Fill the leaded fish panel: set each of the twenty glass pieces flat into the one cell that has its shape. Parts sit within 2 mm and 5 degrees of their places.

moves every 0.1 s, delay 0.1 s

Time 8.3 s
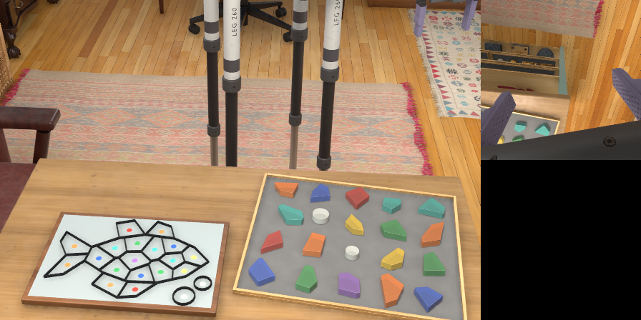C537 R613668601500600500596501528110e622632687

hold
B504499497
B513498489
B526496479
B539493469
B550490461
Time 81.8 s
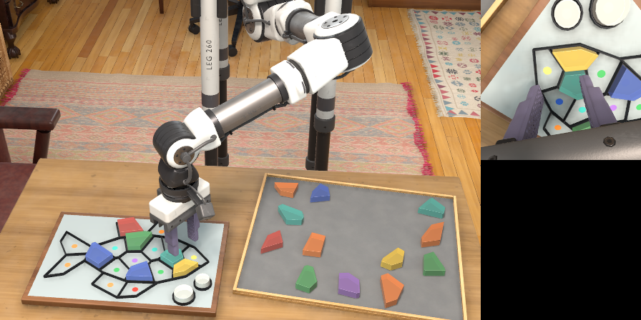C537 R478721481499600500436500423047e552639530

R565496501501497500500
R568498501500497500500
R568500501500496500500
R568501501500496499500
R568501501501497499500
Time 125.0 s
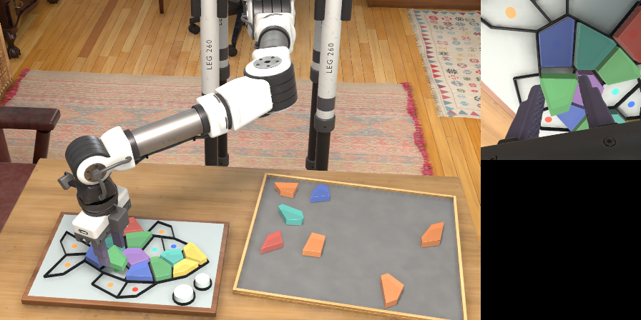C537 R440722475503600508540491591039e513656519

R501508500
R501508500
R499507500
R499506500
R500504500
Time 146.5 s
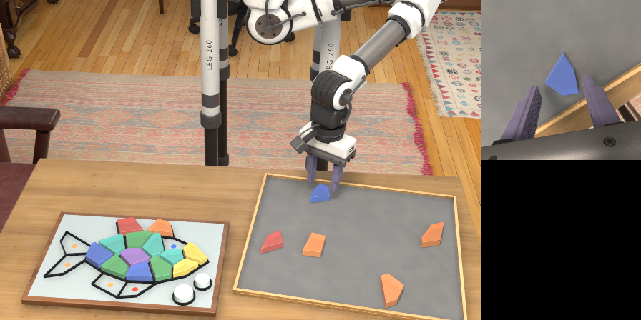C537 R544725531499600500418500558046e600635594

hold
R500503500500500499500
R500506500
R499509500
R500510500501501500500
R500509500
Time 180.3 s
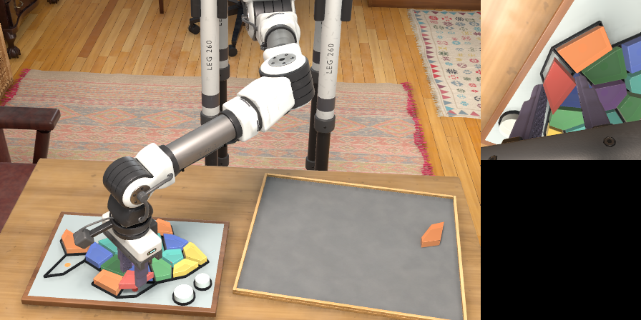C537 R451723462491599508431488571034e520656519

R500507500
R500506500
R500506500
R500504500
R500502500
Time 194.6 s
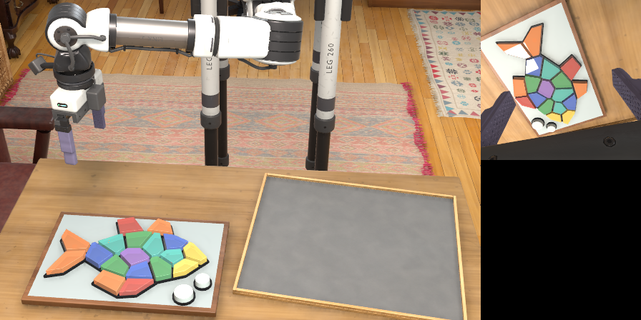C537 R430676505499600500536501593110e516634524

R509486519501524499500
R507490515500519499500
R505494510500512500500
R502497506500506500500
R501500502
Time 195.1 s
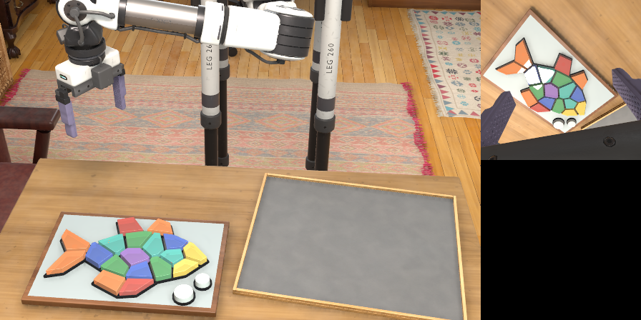C537 R433671512500600500562500578110e520633524

hold
R500500500501500500500
hold
hold
hold
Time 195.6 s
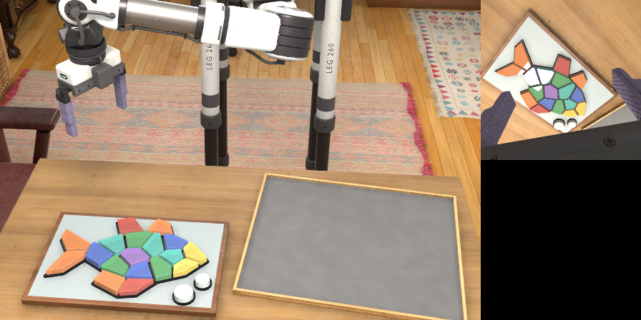C537 R433671512500600500563500578110e520633524

hold
hold
hold
hold
hold
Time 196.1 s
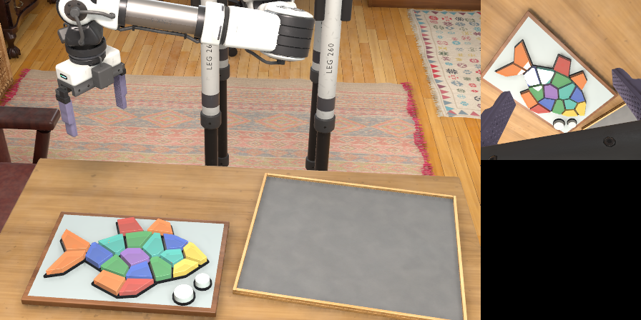C537 R433671512500600500562500578110e520633524

hold
hold
hold
hold
hold
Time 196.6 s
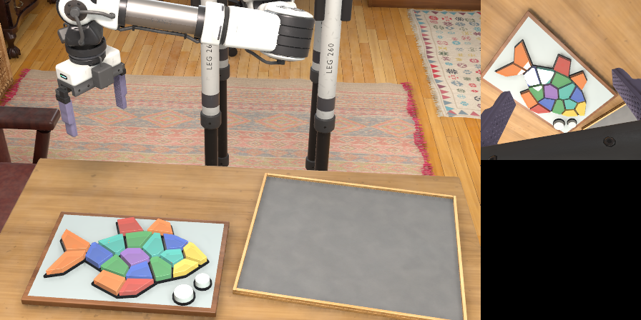C537 R433671512500600500562500578110e520633524

done
